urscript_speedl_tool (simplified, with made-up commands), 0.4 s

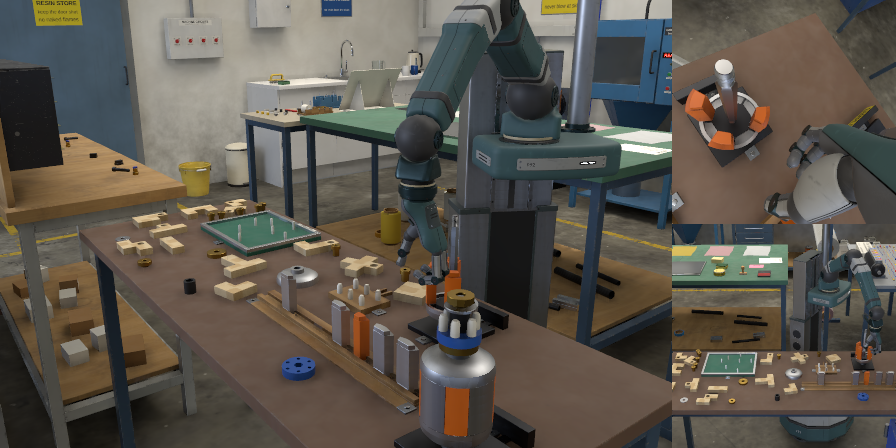R 118 406 1070, -44 80 41, 59 60 -54, 24, tips 15 39 125, 24 76 99, 4 78 104. Base. Camera 569, -1 29 96, 100 2 0

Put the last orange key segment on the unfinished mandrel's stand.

speedl(in_tool([-0.100, -0.017, 0.032, 0.01, -0.80, -1.04]), a=5)
rq_move(194)
set_thumb([0.000, 0.000, 0.000])
set_index([0.000, 0.000, 0.000])
set_middle([0.000, 0.000, 0.000])
set_base([0.000, 0.000, 0.000])
